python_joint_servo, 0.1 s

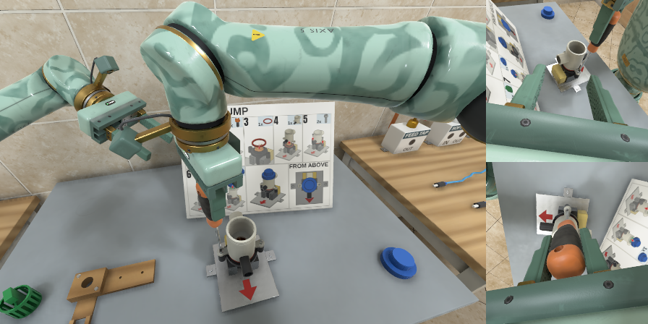R joints 122 -2 -89 90 -105 109 -73, 400 90 229, -1 1 -100, 76 65 0, 33. L joints 93 58 -69 84 -69 106 -108, 503 224 262, -23 -85 -46, -97 26 0, 54. Torso joints 241. Base. Head 8 39. Camera 193 12 487, 77 10 -63, 13 -99 0
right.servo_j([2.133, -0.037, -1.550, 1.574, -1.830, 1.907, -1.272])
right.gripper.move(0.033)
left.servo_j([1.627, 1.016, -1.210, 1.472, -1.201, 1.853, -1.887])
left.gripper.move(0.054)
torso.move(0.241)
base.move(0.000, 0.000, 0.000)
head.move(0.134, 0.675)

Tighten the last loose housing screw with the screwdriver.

right.servo_j([2.106, -0.039, -1.532, 1.567, -1.878, 1.940, -0.802])
right.gripper.move(0.023)
left.servo_j([1.627, 1.015, -1.210, 1.471, -1.201, 1.853, -1.887])
